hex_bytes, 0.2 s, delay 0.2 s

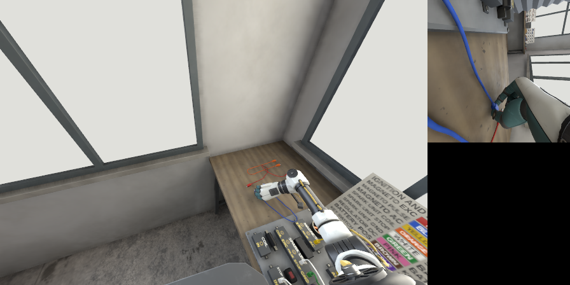R 238 724 440, -35 73 58, -86 0 -51, 1, tips 15 34 124, 16 57 125, 7 44 69, -10 40 60, -21 39 55. Base. Camera 738, -1 63 77, 100 1 0

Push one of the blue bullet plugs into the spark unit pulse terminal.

7C78067B97FC8267FEFFF8028177FC8027F47FF80180E7EE8008017F07FC8117E5800800800
